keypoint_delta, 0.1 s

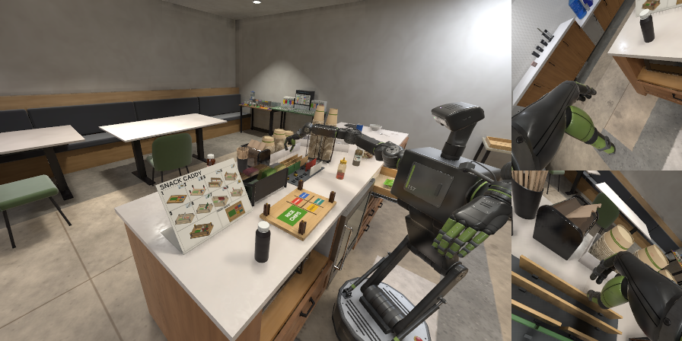R 272 535 1534, -8 100 6, -77 -9 63, 18, tips 15 30 125, 24 64 126, 6 63 126, -10 41 66, -21 39 60. L 530 385 421, 0 100 -1, 95 0 31, 96, tips 15 12 123, 21 -106 124, 4 -106 125, -13 -107 122, -28 -104 102. Base. Camera 888, 2 43 90, 100 -4 0

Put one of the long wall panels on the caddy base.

R497532514494500502503500499t500500500i500499499m500500499l500500500 L500500499500500501500501501t500500500 B500500500
